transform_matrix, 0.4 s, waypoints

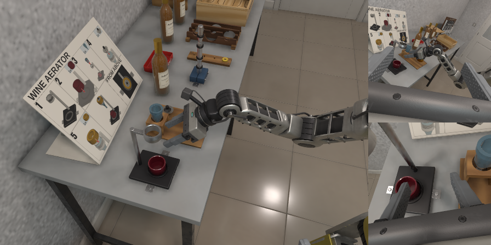R 541 -341 106, 79 3 -62, 4 -100 -1, 65. L 370 95 395, 27 -96 -7, -94 -28 19, 110. Base. Camera 452 206 785, 5 -66 -75, -100 -6 -1
right matrix: 0.616 0.036 0.787 0.541 0.015 -0.999 0.034 -0.341 0.787 -0.009 -0.616 0.106; gripper: 0.065
left matrix: 0.200 -0.942 0.271 0.370 -0.014 -0.279 -0.960 0.095 0.980 0.189 -0.069 0.395; gripper: 0.110
base: 0.000 0.000 0.000

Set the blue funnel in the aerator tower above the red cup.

right matrix: 0.653 -0.216 0.726 0.548 -0.144 -0.976 -0.160 -0.437 0.744 0.000 -0.669 0.166
left matrix: 0.201 -0.941 0.271 0.370 -0.014 -0.279 -0.960 0.095 0.980 0.189 -0.069 0.395
